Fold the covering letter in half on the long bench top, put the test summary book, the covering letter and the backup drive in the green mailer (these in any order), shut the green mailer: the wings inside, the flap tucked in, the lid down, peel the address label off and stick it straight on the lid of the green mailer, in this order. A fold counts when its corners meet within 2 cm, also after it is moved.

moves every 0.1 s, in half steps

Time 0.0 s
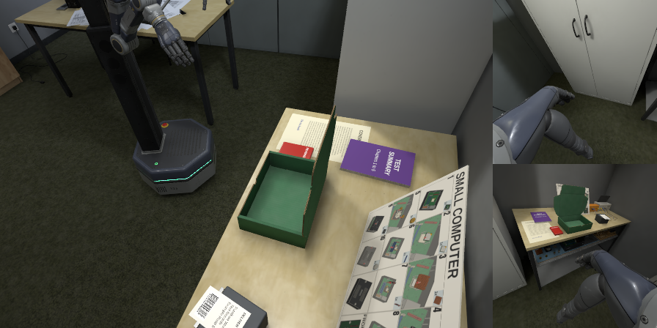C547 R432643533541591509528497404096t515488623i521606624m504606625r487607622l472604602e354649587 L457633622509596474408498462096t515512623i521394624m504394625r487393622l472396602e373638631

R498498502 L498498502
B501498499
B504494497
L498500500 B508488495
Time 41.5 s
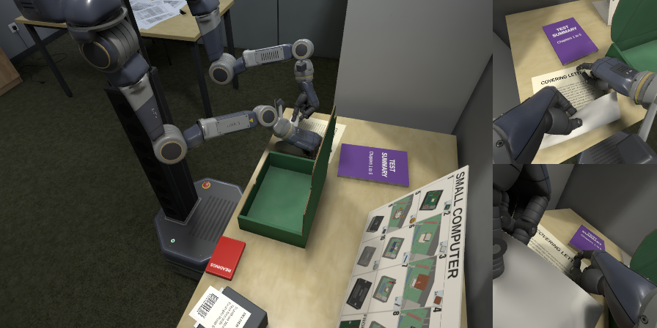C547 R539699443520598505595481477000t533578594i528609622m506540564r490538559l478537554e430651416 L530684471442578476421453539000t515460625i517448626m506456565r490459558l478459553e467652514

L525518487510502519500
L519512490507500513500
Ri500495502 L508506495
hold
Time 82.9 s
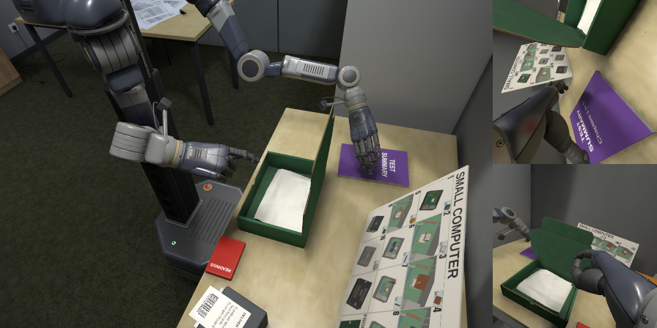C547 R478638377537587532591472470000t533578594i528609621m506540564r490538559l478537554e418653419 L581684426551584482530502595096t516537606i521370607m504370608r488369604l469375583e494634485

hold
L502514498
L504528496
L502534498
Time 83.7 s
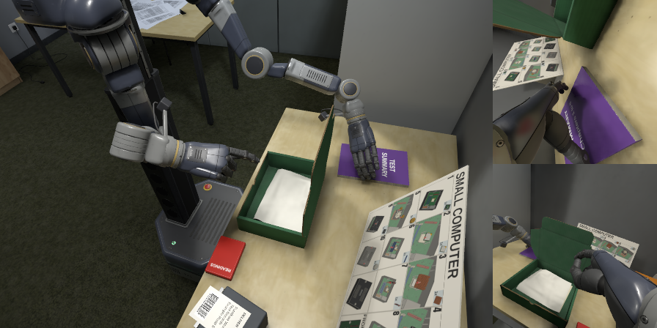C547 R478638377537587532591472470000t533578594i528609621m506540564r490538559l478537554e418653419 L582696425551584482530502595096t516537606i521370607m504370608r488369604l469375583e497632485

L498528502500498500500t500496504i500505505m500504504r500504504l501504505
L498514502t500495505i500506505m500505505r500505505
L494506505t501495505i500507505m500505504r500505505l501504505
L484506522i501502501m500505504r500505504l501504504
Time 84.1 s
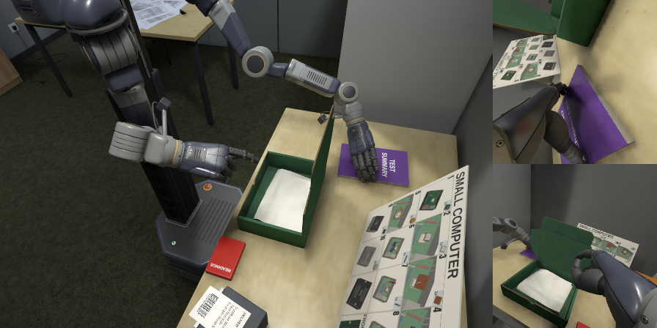C547 R478638377537587532591472470000t533578594i528609621m506540564r490538559l478537554e418653419 L582697425552584483529502596096t513536608i520372609m504373612r488373609l470378588e498631485

L470506541t502498501i501504502m500501500r500507505l502505505
L456506557498496500500t504497502i501507504m500502501l501504504
L446506562498488500500t505496502i501508505m501503501
L444504560500478502500
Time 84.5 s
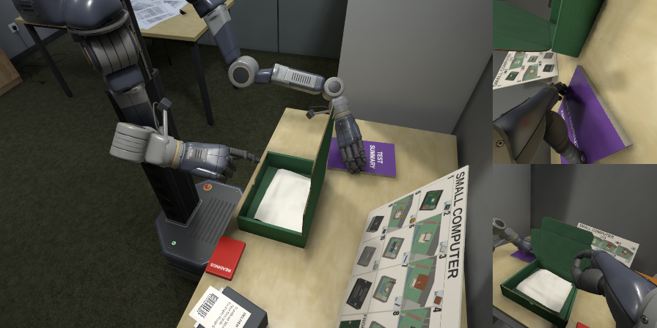C547 R478638377537587532591472470000t533578594i528609621m506540564r490538559l478537554e418653419 L573697437553584485523502597096t511535607i520372609m504374612r488380614l472383593e485642490

L443506554500470502500t506496503m500503501
L444506546500466502500
L446508540500464502500t504495504
L445508534500464502500t504496503i500505503
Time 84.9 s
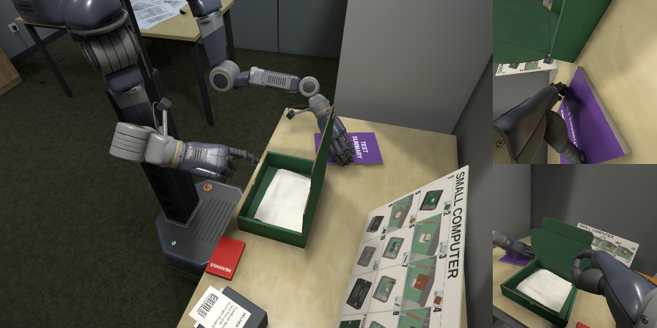C547 R478638377537587532591472470000t533578594i528609621m506540564r490538559l478537554e418653419 L563697446555584499499502600096t510534608i520373610m503375612r488380614l472383593e468650499

L445508530500464502500
L443508528500464500500
L442506524500464500500t507497502m501502501
L442506522498464502500
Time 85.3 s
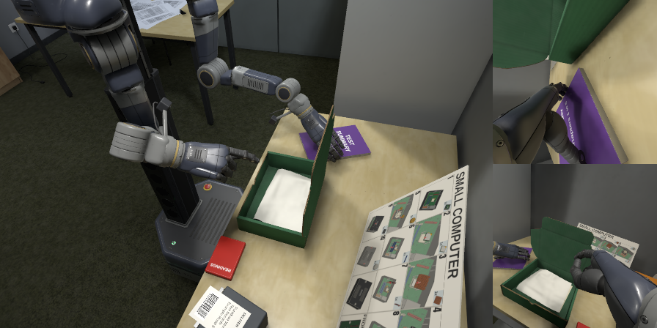C547 R478638377537587532591472470000t533578594i528609621m506540564r490538559l478537554e418653419 L551697451553584513473502596096t509534608i520373610m503374612r488380614l471383593e456653511

L444506520498464502500
L444506518500464500500
L444506518500462500500
L446506518500462500500
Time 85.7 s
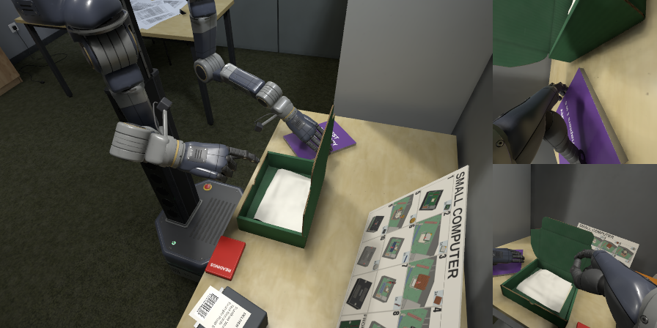C547 R478638377537587532591472470000t533578594i528609621m506540564r490538559l478537554e418653419 L540697455548584526449502586096t509534608i520373610m503374612r488380614l471383593e452653521

L446506520500462500500
L446506522498462500500
L448506521498462500500
L448506521500462500500
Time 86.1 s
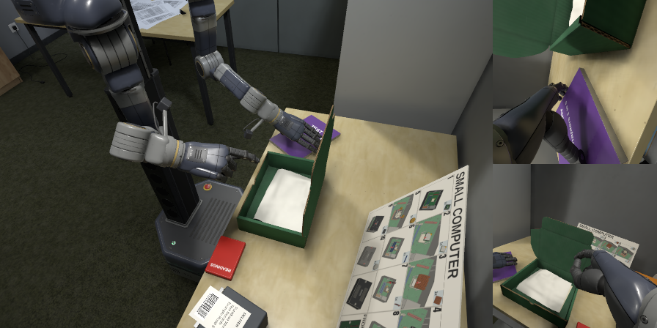C547 R478638377537587532591472470000t533578594i528609621m506540564r490538559l478537554e418653419 L531697458540584536431502572096t508534608i520373610m504374612r488380614l471383593e452652526

L446506522500462500500t506496504
L448506521500462500500
L448506521500462500500t507495504i500507504m500503501
L450506523500464498500t507497503i500506504
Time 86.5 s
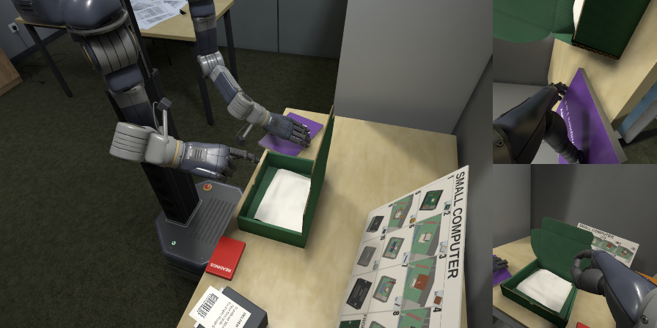C547 R478638377537587532591472470000t533578594i528609621m506540564r490538559l478537554e418653419 L519697463528584546413502549096t508533609i520373610m503374612r488380614l471383593e453653526

L452504523500466498500
L462506520500472498500
L471506513500480500500t505498501i500505503m501502501
L483506510500488500500t502499500i500502501m501500500
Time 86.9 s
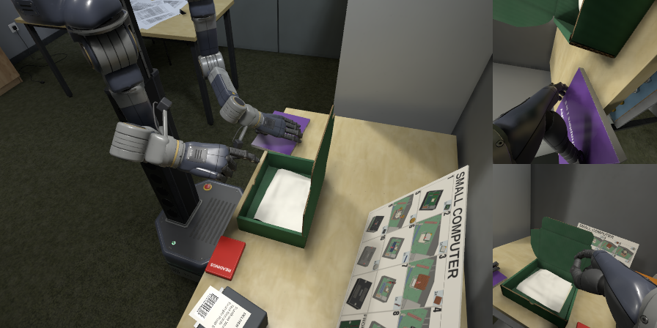C547 R478638377537587532591472470000t533578594i528609621m506540564r490538559l478537554e418653419 L512697466520584551406502534096t508533609i520372610m503374612r488380614l471383593e454653524

Lt500501499i500499499m500499499r500499499l500499499
L494504505t500502498i500498498m500498498r500497498l500498498
Lt501503498i500498498m500497498r500496497l499497497
hold
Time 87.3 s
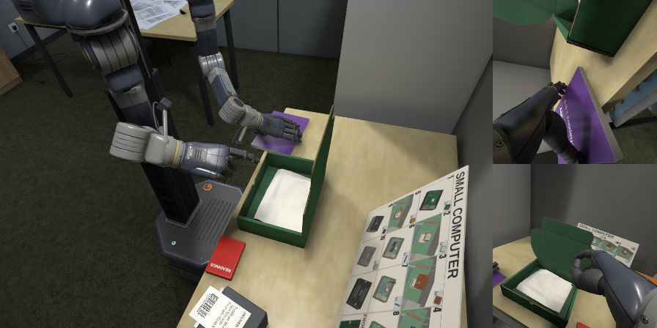C547 R478638377537587532591472470000t533578594i528609621m506540564r490538559l478537554e418653419 L511698466520584551406502533096t507535606i520369606m503371609r488377612l471381590e454653524

Lm501499499
L498490502
L498478502
L498458502t501500500i500500499m500499499r500499499l500499498
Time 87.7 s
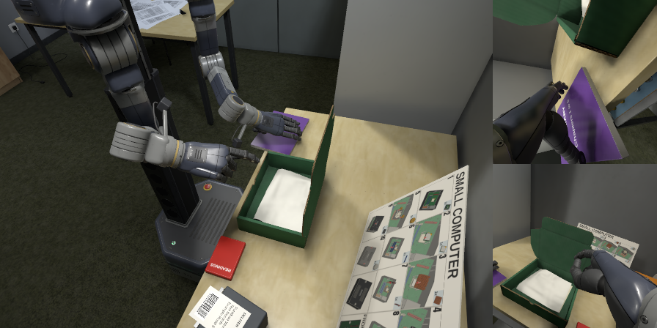C547 R478638377537587532591472470000t533578594i528609621m506540564r490538559l478537554e418653419 L511695466520584551405502533096t508536606i520369606m504370609r488376611l471380590e454653525

L498444500t504500500i500501500r500493494l499495494
L500444500t505500500r500493494
L500454502t505500500
L498474502i501501501
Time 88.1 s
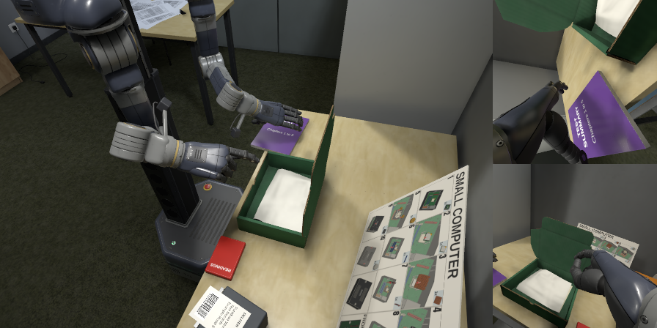C547 R478638377537587532591472470000t533578594i528609621m506540564r490538559l478537554e418653419 L511684466520584551405502533096t513536606i520369606m503369608r488369605l469376584e454653524

Lt502500500l500499499
hold
Lt501500500
hold
Lt501498503i500503504m501501502r500502501
Lt503492509i501507508m501507507r499524509l501508508
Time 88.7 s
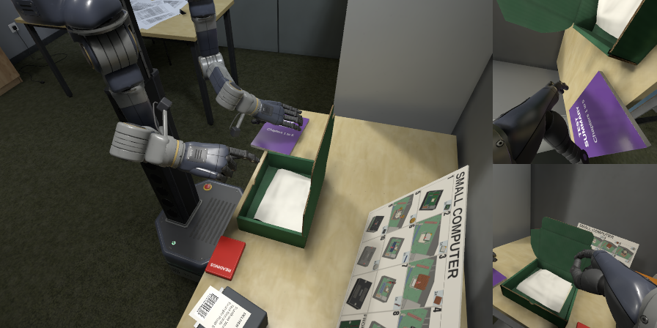C547 R478638377537587532591472470000t533578594i528609621m506540564r490538559l478537554e418653419 L511684466520584551405502533096t515536606i521370608m504369608r488370605l469375583e454653523

Lt500484513i502518514m502514511r500567502l503538522
Lt500481513i502520513m502516512r501581476l507574509
Lt500484509i502514508m502517511r503562453l509576472
Lt501490505i501509504m501512507l506547458
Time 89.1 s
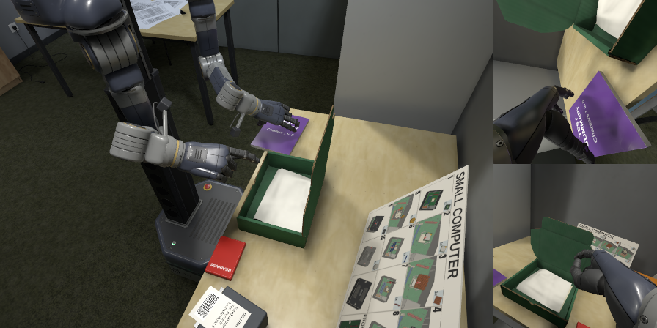C547 R478638377537587532591472470000t533578594i528609621m506540564r490538559l478537554e418653419 L511684466520584551405502532096t516517621i524390622m506386622r489453587l476448594e454653523

Lt499495502i500504502l503514466
hold
Lt499496501i500509502m500505500r500501498l501500495
L494498499494506501500t500488501i500512501m500512500
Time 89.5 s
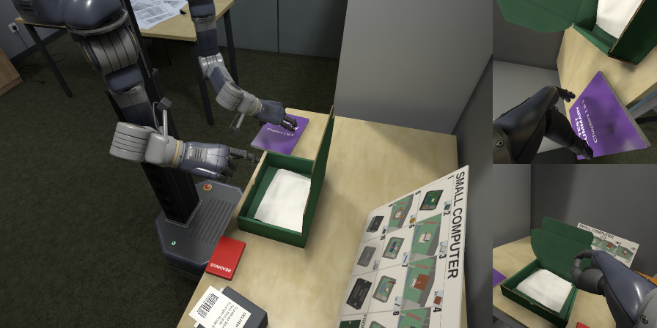C547 R478638377537587532591472470000t533578594i528609621m506540564r490538559l478537554e418653419 L511684466520584551405502532096t515512623i524396625m506394625r490460567l479461560e454653523

L489496493490512501500t500487501i500514501m500512500r500500499
L485496489484520500500t500487501i500511500m500512500
L481496488480526500500t500493499i500512500m500512500e505492552
L478494486478528500500t500496499i500511500m500512500
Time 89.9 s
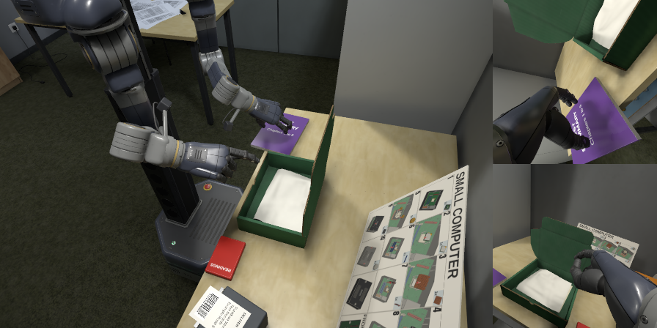C547 R478638377537587532591472470000t533578594i528609621m506540564r490538559l478537554e418653419 L508683463525589538411506545070t515496625i524413626m506410625r490460566l479461559e454652531

L478494484478528500500t500491499i500511500m500512500
L478496484478528500500t500489500i500505500m500506500
L476494484476528500500t500490500i500504500m500505500
L477494488476528498500t500499500i500503500
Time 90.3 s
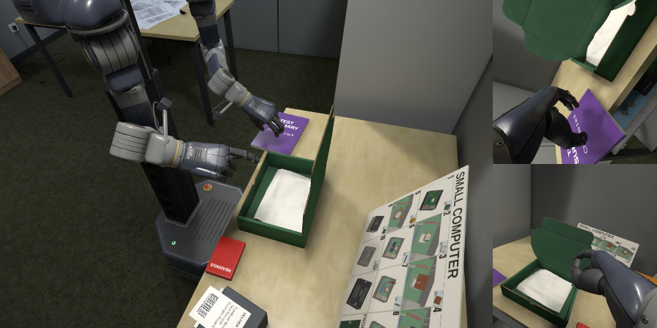C547 R478638377537587532591472470000t533578594i528609621m506540564r490538559l478537554e418653419 L505683459531593520421514559051t515488624i524422626m506420625r490460566l479461559e455648544

L479496492476526498500t500496499i500505499m500505499r500500499l500500499
L480496498474524497500t500501500i500501500m500501500r500500501l500500501
L481494506469520493500t500495500i500502500m500502500r500500499l500500499
L482494518469516489500t500498500i500498500m500500501r500500501l500500501
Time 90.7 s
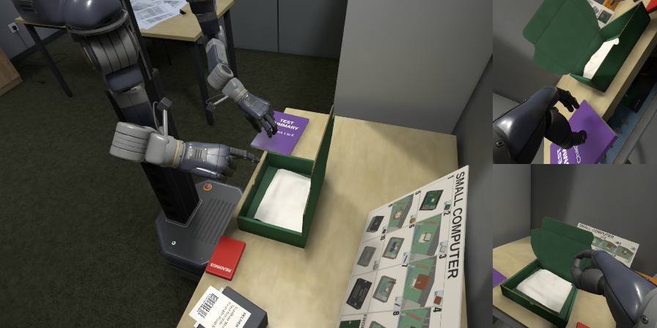C547 R478638377537587532591472470000t533578594i528609621m506540564r490538559l478537554e418653419 L500681457535593492435530569045t515485624i524425625m506424625r490460566l479461559e456641558

L485494528469510487500t500495500i500501500m500502500r500500499l501500500
L486496536468504485500t500499500i500498500m500499500r500500501l500500501e476448559
L484500544468498483500m500499500e475452549
L487500548468494483500t500502500m500499500
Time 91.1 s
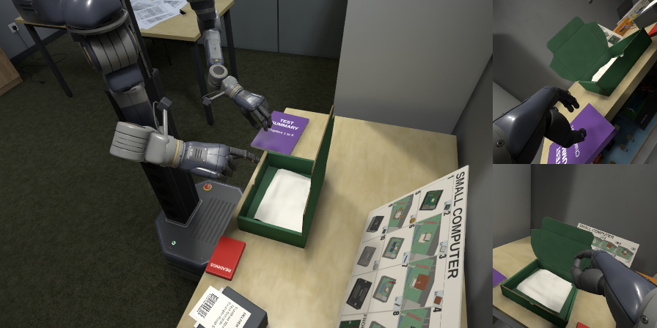C547 R478638377537587532591472470000t533578594i528609621m506540564r490538559l478537554e418653419 L498680462543586472441550564042t515481624i524425625m506424625r490460566l479461560e452630571

L491498549468490483500t500501500
L491496551468488483500t500501500
L493494551468488483500
L493496549470488483500
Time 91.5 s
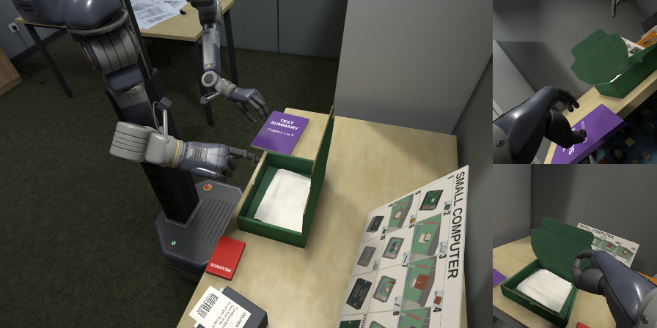C547 R478638377537587532591472470000t533578594i528609621m506540564r490538559l478537554e418653419 L496679474557569456445572543044t515483624i524424625m506424625r490460566l478461560e455624576

L493498545472488485500
L496498537479490488500
L496498524487492491500
L497498512494496497500
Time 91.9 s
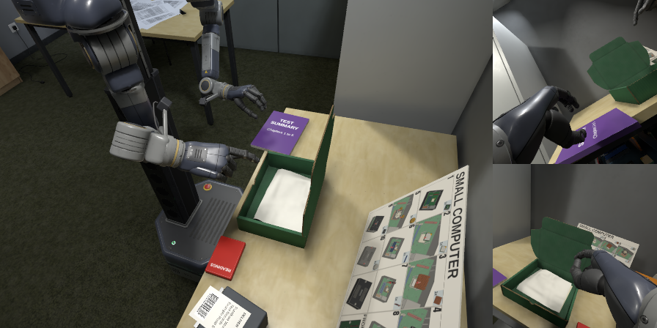C547 R478638377537587532591472470000t533578594i528609621m506540564r490538559l478537554e418653419 L496678482565557450450582528044t515483624i524424625m506424625r490460566l478461560e455625576

hold
L500500500
hold
hold
hold
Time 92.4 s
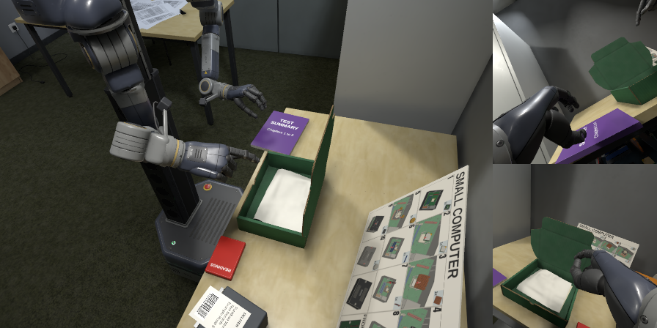C547 R478638377537587532591472470000t533578594i528609621m506540564r490538559l478537554e418653419 L496678482566556450450583526044t515483624i524424625m506424625r490460566l478461560e455625576

L496514502495500492500
L492530503492500483500
L490546503487500475500
L490558505485500471500
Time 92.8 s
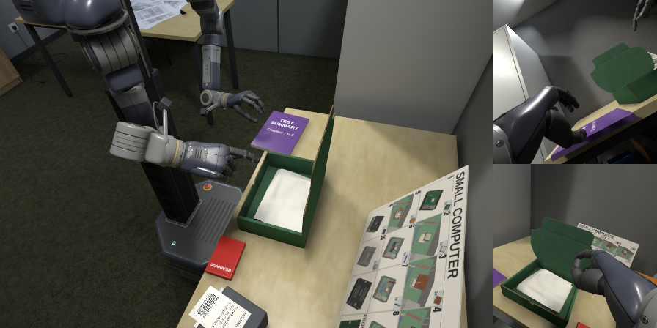C547 R478638377537587532591472470000t533578594i528609621m506540564r490538559l478537554e418653419 L494685483573542446462591520044t515483624i524424625m506424625r490460566l478461560e455631570

L490562505485500469500
L494558503485500471500
L510542495490500479500
L525528487495500486500
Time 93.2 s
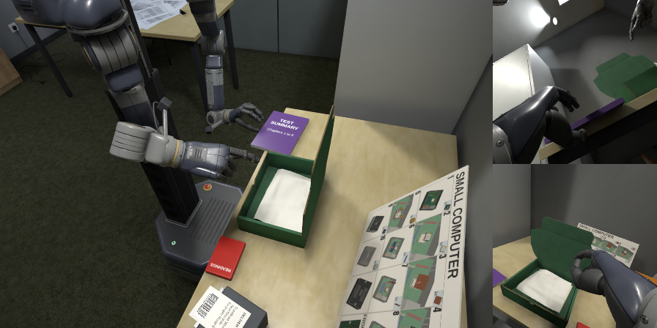C547 R478638377537587532591472470000t533578594i528609621m506540564r490538559l478537554e418653419 L496695482579522443480598510044t515483624i524424625m506424625r490460566l478461560e455644553

L536516482
L542506480
L542502480500498500500
L536502482
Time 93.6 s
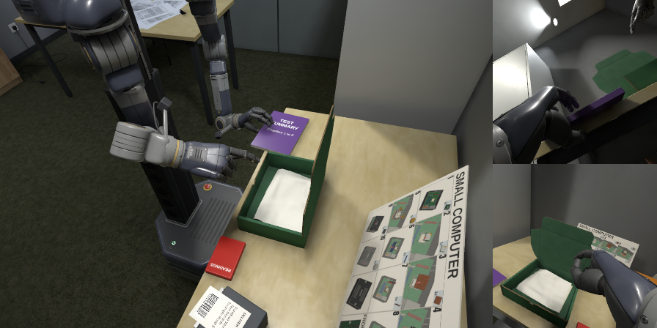C547 R478638377537587532591472470000t533578594i528609621m506540564r490538559l478537554e418653419 L504697478579520443482598509044t515483624i524424625m506424625r490460566l478461560e457647547

L521502490
hold
hold
Lt500496500i500504500m500504500
Lt500495500i500505500m500505500
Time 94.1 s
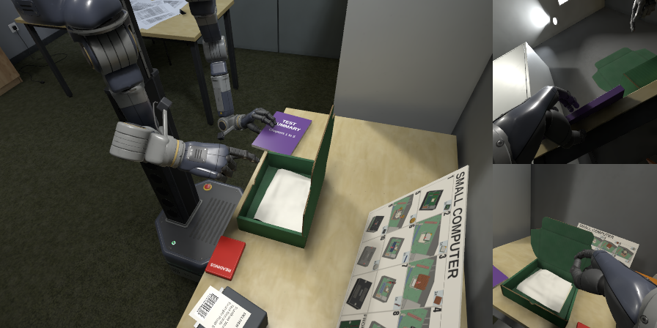C547 R478638377537587532591472470000t533578594i528609621m506540564r490538559l478537554e418653419 L506697477580520443482598509043t515482624i524424625m506424625r490460566l478461560e457647546

Li500505500m500505500
Lt500496500i500505500m500505500
Lt500496500i500505500m500505500
Lt500496500i500505500m500505500
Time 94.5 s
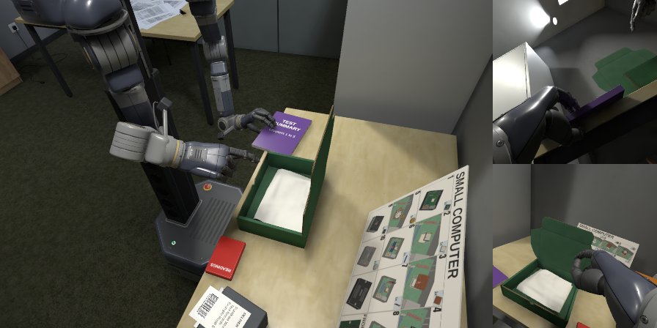C547 R478638377537587532591472470000t533578594i528609621m506540564r490538559l478537554e418653419 L506697477580520443482598509030t515477624i524431625m506431625r490460566l478461560e457647546

Lt500496500i500505500m500505500
Lt500496500i500505500m500505500
Lt500496500i500505500m500505500
Lt500496500i500505500m500505500
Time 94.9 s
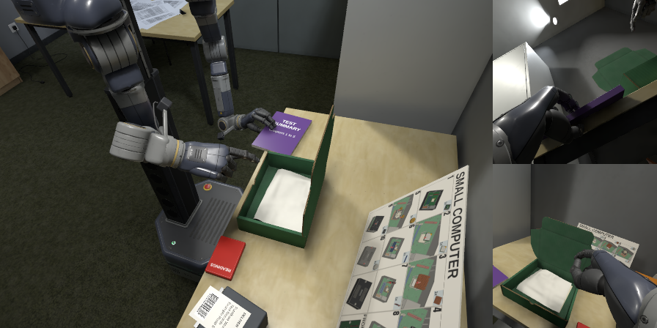C547 R478638377537587532591472470000t533578594i528609621m506540564r490538559l478537554e418653419 L506697477580520443482598509020t515472624i524437625m506437625r490460566l478461560e457647546

Lt500496500i500505500m500505500
Lt500495500i500501500m500500499
Lt500495500m500499499
Lt500495500
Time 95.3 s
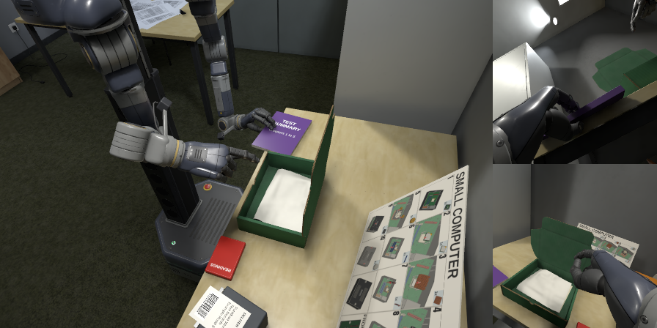C547 R478638377537587532591472470000t533578594i528609621m506540564r490538559l478537554e418653419 L506697477580520443482598509013t515467624i524439626m506438625r490460566l478461560e457647546

Lt500495500
Lt499495500
Lt499499500i500502500
Lt501489496i499508498m500505498r500500498l501500499
Lt503478490i498513495m499511495r500500497l501500497
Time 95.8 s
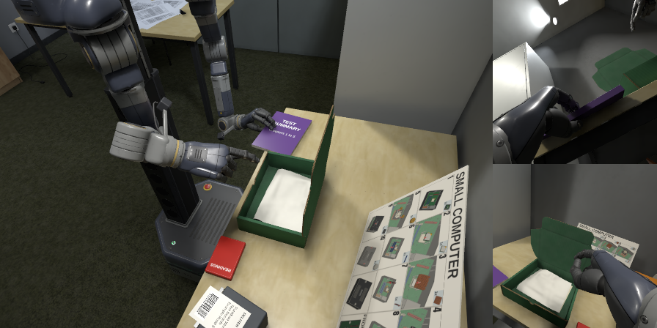C547 R478638377537587532591472470000t533578594i528609621m506540564r490538559l478537554e418653419 L506697477580520443482598509009t515463625i524439626m506438625r490460566l478461560e457647546

Lt504471485i497517493m499514493
Lm499513494r500500497l501500497
L498498500r500500497l501500497
L498496500t504472487
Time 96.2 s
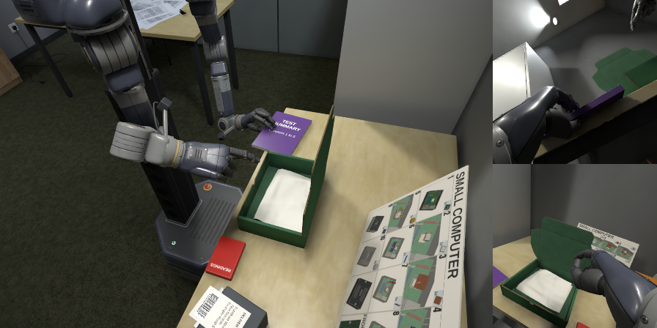C547 R478638377537587532591472470000t533578594i528609621m506540564r490538559l478537554e418653419 L506697477580520443482598509007t515462624i524440625m506440624r490460562l479461556e457647546

L498480500m500512495r500500497l500500498e492490521
L498462500r500500497l500500498
L498452502
L498450502i497516494r500499498l500499498
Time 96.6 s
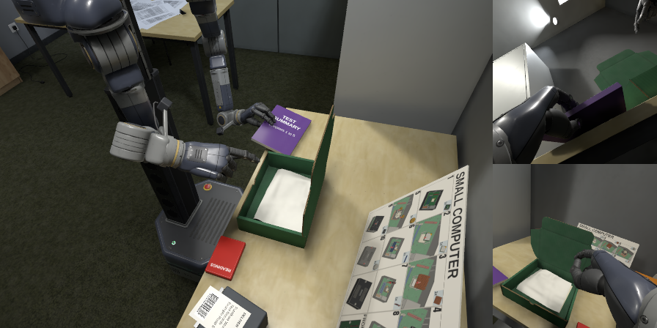C547 R478638377537587532591472470000t533578594i528609621m506540564r490538559l478537554e418653419 L506689477580521443481598510006t516461623i524440626m507439625r490460559l479461553e456644552

L500446502
L502442498
L506432495t503474488i496518493m499514493r500499498l500499499
L510422495
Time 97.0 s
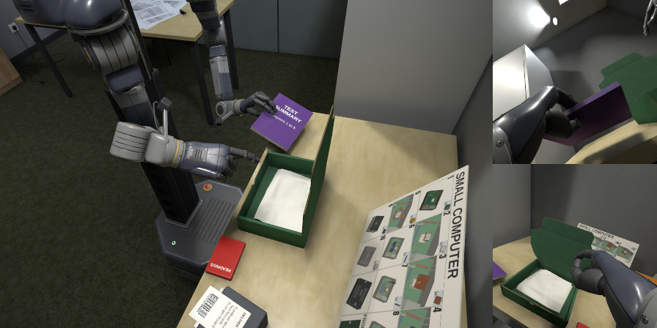C547 R478638377537587532591472470000t533578594i528609621m506540564r490538559l478537554e418653419 L507678476580521443481598510006t516460623i524440626m507439625r490459558l479460552e457639561

L510418495
L510418495r499499499l500499499
L510418495e493470531
L510420495e491472527
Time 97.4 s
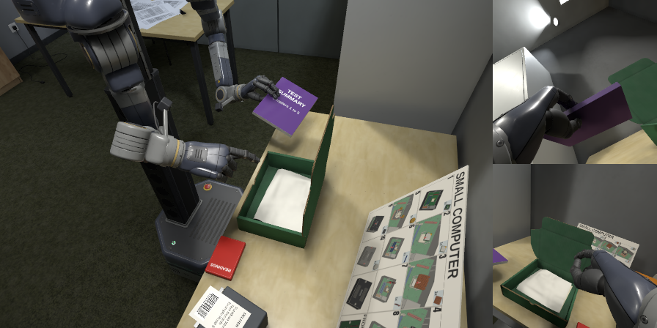C547 R478638377537587532591472470000t533578594i528609621m506540564r490538559l478537554e418653419 L510659475580521443481598510006t515460623i523440626m507439625r490458556l478458551e457632569

L510430495
L506446495
L502468498
Lt504475488m498515492r500499500
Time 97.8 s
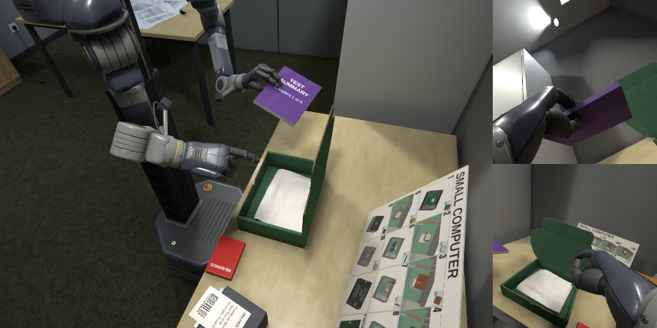C547 R478638377537587532591472470000t533578594i528609621m506540564r490538559l478537554e418653419 L512649474580521443481598510006t515460623i523440626m507439625r490458556l478458551e456628573

hold
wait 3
L496498500
hold
hold
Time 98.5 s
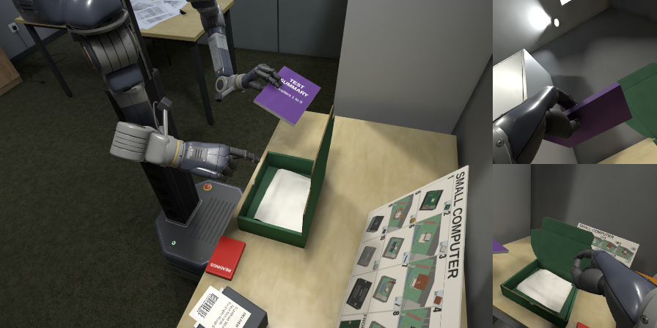C547 R478638377537587532591472470000t533578594i528609621m506540564r490538559l478537554e418653419 L512649474580521443481598510006t515460623i523439626m506439625r490457556l478458551e456628573

hold
L497498472500498502500
L494498444503496506500
L494498422503496508500
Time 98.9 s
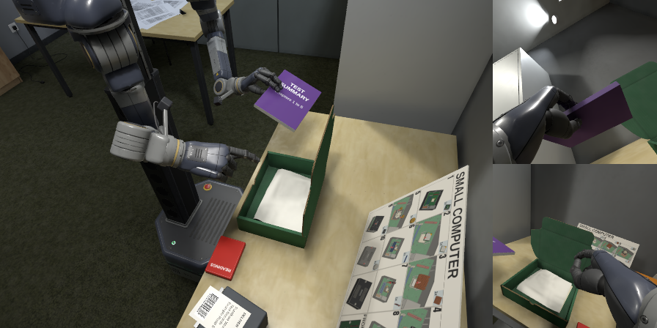C547 R478638377537587532591472470000t533578594i528609621m506540564r490538559l478537554e418653419 L511650466580524445478597510006t515460623i523439626m506439625r490457556l478458551e455632569

L493498410503494510500
L492498404505494512500t505476489
L492498404505494512500
L492498406503494510500
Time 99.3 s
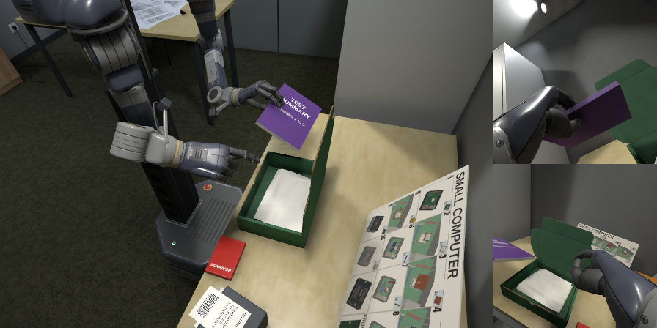C547 R478638377537587532591472470000t533578594i528609621m506540564r490538559l478537554e418653419 L511650445580533450469594512006t515460623i523439626m506439625r490457556l478458551e454643554

L492498406503494510500
L494498406505494510500
L492498406505494510500
L492498406503494512500
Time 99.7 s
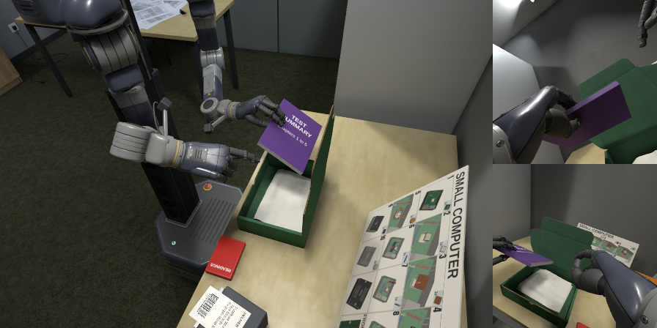C547 R478638377537587532591472470000t533578594i528609621m506540564r490538559l478537554e418653419 L509650424580541455461591514006t516460623i523439626m506439625r490457556l478458551e455651533

L492498406503494510500
L495498410503496508500
L493498414503498508500
L494504418501498506500
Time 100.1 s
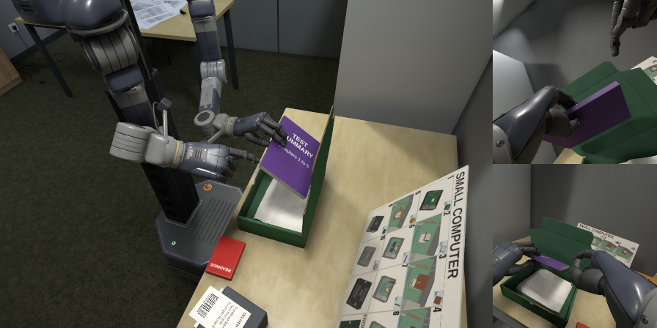C547 R478638377537587532591472470000t533578594i528609621m506540564r490538559l478537554e418653419 L509651405578547459455588514006t516460623i523439626m506439625r490457556l478458551e457653511

L494512426500498502500
L495532452
L496550478
L497562494
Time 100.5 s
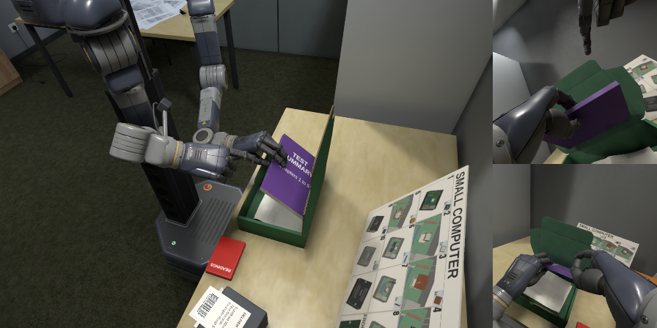C547 R478638377537587532591472470000t533578594i528609621m506540564r490538559l478537554e418653419 L508660395578547460454588514006t516460623i523439626m506439625r490457556l478458551e458651498

L498562502
L498558504t503477490i497519492m499515492
L498550502
L498542502
